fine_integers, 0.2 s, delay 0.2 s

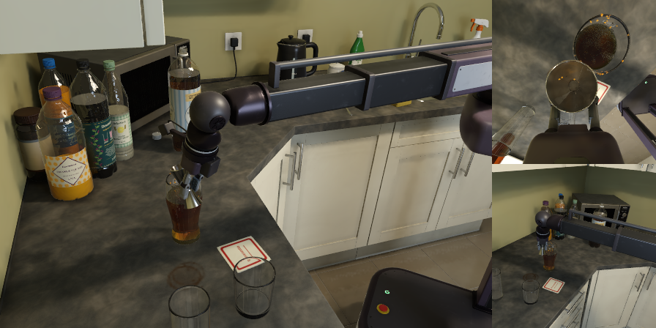R 641 719 176, 28 -3 -96, -13 -99 0, 23. Camera 237 1314 648, 37 -79 -50, -90 -44 3
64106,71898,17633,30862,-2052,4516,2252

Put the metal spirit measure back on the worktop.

67899,77919,20678,30428,3478,10089,0
